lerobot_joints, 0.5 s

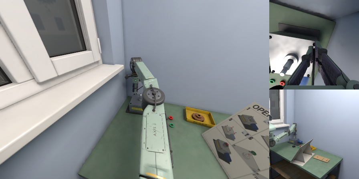R joints -2 103 -87 31 -85 101 -71, 887 225 119, 1 3 -100, 97 26 2, 3. Torso joints 604. Base. Camera 242 27 537, 82 26 -51, 30 -95 0
{"j1.pos": -2.4, "j2.pos": 102.8, "j3.pos": -86.6, "j4.pos": 31.0, "j5.pos": -85.0, "j6.pos": 101.3, "j7.pos": -70.6, "grip.pos": 3, "t1.pos": 603.7, "forward.pos": 0.0, "left.pos": 0.0, "turn_left.pos": 0.0}

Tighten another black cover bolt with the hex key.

{"j1.pos": -1.3, "j2.pos": 102.8, "j3.pos": -86.6, "j4.pos": 33.0, "j5.pos": -84.5, "j6.pos": 100.8, "j7.pos": -51.9, "grip.pos": 0, "t1.pos": 603.7, "forward.pos": 0.1, "left.pos": 0.0, "turn_left.pos": 0.0}
